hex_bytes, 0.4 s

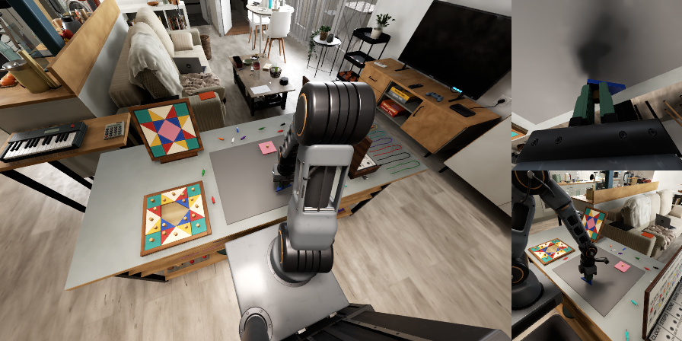R 120 650 404, 0 100 1, 100 0 0, 12. Base. Camera 736, 0 81 59, 100 0 0

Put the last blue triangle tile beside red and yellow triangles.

74634C7B58087ED66DFFF800800800
